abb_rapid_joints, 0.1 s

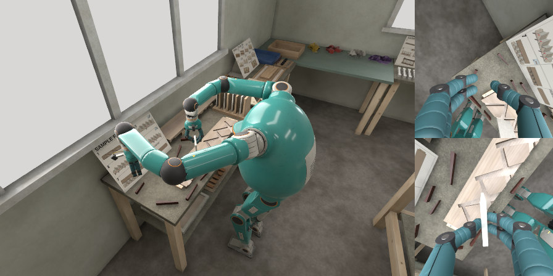R joints 104 14 -69 85 92 -96 -126, 374 124 215, -4 -3 -100, -78 -62 5, 4, tips 0 -10 145, 12 11 146, -12 11 146. L joints 77 91 -59 88 -81 92 -20, 466 474 252, -1 1 -100, 80 -60 -1, 22, tips 0 20 145, 12 -19 146, -12 -19 146. Torso joints 464. Base. Camera -194 910 1064, 40 -64 -65, -85 -52 -1
T_ROB_R: MoveAbsJ [104.4,14.1,-69.3,84.5,91.8,-95.8,-126.5], vmax, fine, tool0;
T_ROB_R: g_MoveTo 3.9;
T_ROB_R: Set_thumb [0.0,-10.0,144.9];
T_ROB_R: Set_index [11.5,11.0,146.0];
T_ROB_R: Set_middle [-11.5,11.0,146.0];
T_ROB_L: MoveAbsJ [77.4,91.0,-58.7,87.9,-81.3,92.5,-19.7], vmax, fine, tool0;
T_ROB_L: g_MoveTo 21.9;
T_ROB_L: Set_thumb [0.0,20.2,145.3];
T_ROB_L: Set_index [11.5,-18.9,146.2];
T_ROB_L: Set_middle [-11.5,-18.9,146.2];
Set_torso [463.5];
Set_base [0.0,0.0,0.0];

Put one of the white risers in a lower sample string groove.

T_ROB_R: MoveAbsJ [106.1,8.4,-69.4,76.3,91.2,-95.6,-132.3], vmax, fine, tool0;
T_ROB_R: g_MoveTo 0.0;
T_ROB_R: Set_thumb [0.0,12.1,132.8];
T_ROB_R: Set_index [11.5,-7.9,137.0];
T_ROB_R: Set_middle [-11.5,-7.9,137.0];
T_ROB_L: MoveAbsJ [77.3,91.0,-58.7,87.9,-81.3,92.4,-19.7], vmax, fine, tool0;
T_ROB_L: g_MoveTo 22.5;
T_ROB_L: Set_thumb [0.0,20.4,145.4];
T_ROB_L: Set_index [11.5,-19.2,146.3];
T_ROB_L: Set_middle [-11.5,-19.2,146.3];
